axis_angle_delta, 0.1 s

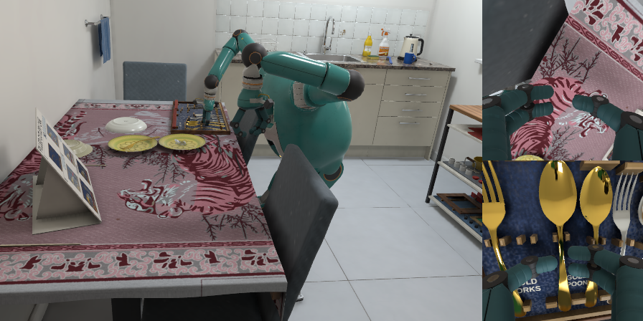R 298 -447 20, 6 -13 -99, -18 -98 12, 12, tips 0 -15 129, 12 14 130, -12 14 130. L 401 498 289, 0 0 -100, 94 34 0, 21, tips 0 20 130, 12 -18 130, -12 -18 130. Base. Camera 805 1587 690, -31 -87 -38, -95 31 6

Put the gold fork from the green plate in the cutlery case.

right position: 0.0 0.0 0.1; gripper: 1.2; thumb: 0.0 0.0 0.0; index: 0.0 0.0 0.0; middle: 0.0 0.0 0.0
left gripper: 2.2; thumb: 0.0 0.1 0.0; index: 0.0 0.0 0.0; middle: 0.0 0.0 0.0
base: 0.0 0.0 0.0
